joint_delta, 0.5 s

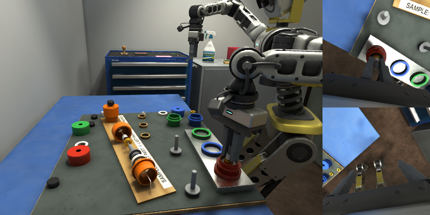R joints 137 38 -123 110 -56 79 -122, 391 -157 1045, 0 0 -100, 0 -100 0, 110. L joints 92 125 -93 126 88 -89 46, 183 495 904, 0 0 -100, 71 -71 0, 15. Torso joints 371. Base. Camera 218 941 1170, 28 -89 -35, -95 -30 3

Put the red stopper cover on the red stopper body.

L506500518501510480500510 B500500500
